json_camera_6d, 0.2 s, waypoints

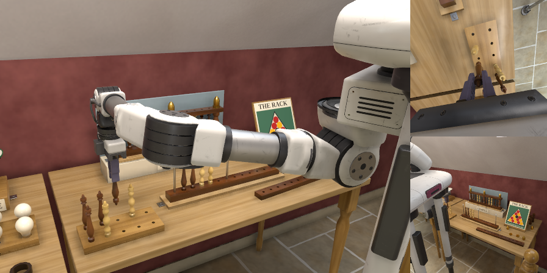R -258 111 967, -3 93 37, 49 33 -81, 16. Base. Camera 635, 3 -93 -36
{"arm": {"position": [-0.258, 0.111, 0.967], "rotation": [0.871, -0.154, 0.466, 0.490, 0.335, -0.805], "gripper": 0.016}, "base": [0.000, 0.000, 0.000]}

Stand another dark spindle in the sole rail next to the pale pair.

{"arm": {"position": [-0.255, 0.058, 0.949], "rotation": [0.871, -0.157, 0.465, 0.490, 0.335, -0.805], "gripper": 0.000}, "base": [0.000, 0.000, 0.000]}
